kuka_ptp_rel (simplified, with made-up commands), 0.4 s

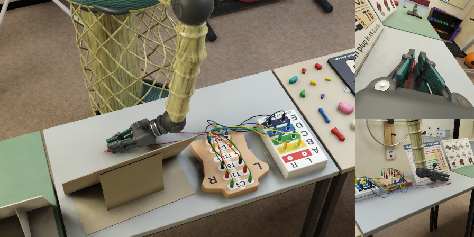R joints 103 23 -13 110 -69 -60 6, 322 -621 30, -71 -62 -35, -66 76 -1, 11. Torso joints 768. Camera 1133 -1498 1464, -35 57 -74, 86 50 -2

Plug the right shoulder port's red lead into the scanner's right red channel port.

PTP_REL {A1 3.53, A2 -0.78, A3 -1.16, A4 2.48, A5 0.40, A6 -0.07, A7 -0.58}
GRIP(0.2)
